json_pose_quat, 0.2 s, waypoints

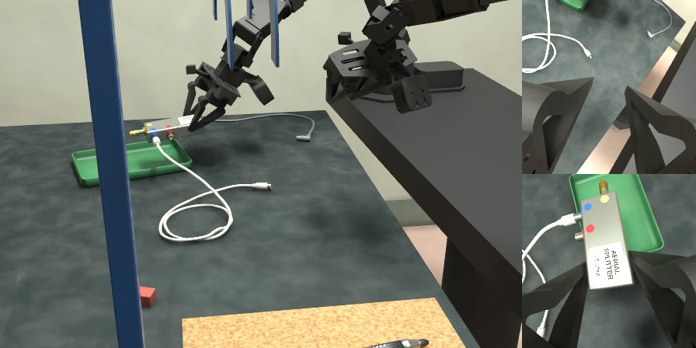R 579 -145 86, 57 3 -82, 13 -99 6, 46. L 354 96 195, 23 -55 -80, -92 -39 0, 40. Camera 683 1096 541, -17 -89 -42, -98 19 -1
{"right": {"position": [0.579, -0.145, 0.086], "rotation": [0.007, 0.952, 0.073, 0.298], "gripper": 0.046}, "left": {"position": [0.354, 0.096, 0.195], "rotation": [0.174, 0.792, -0.523, 0.262], "gripper": 0.040}}

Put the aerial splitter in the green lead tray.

{"right": {"position": [0.613, -0.155, 0.080], "gripper": 0.036}, "left": {"position": [0.354, 0.096, 0.196], "rotation": [0.173, 0.792, -0.524, 0.261], "gripper": 0.039}}
